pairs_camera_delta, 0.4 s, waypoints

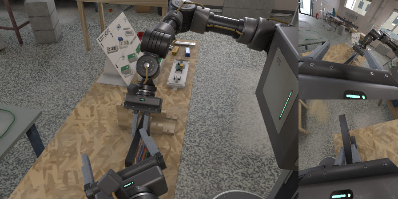R -32 107 746, -14 99 -1, -97 -14 18, 19. L -65 95 470, -36 -52 77, 91 -38 17, 110. Base. Camera 1570, -1 -78 -62

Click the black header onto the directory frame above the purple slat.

R: position x=+0 y=-1 z=-1 rotation rx=+0.1 ry=+0.1 rz=+0.0 grip=+30 | L: position x=+0 y=+0 z=+0 | base forward=+0 left=+0 turn_left=+0.0
